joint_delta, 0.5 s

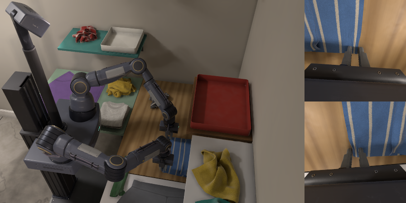R joints 16 90 53 67 -88 71 -34, 570 -53 764, 1 0 -100, 100 -5 1, 16. L joints 18 73 27 72 -63 53 -56, 574 176 764, 1 0 -100, -100 6 -1, 16. Torso joints 564. Base. Camera 681 -927 2154, -13 70 -70, 99 16 -2

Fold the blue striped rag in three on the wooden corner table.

R498502499497501500499494 L501503499497500500498496 B500500500
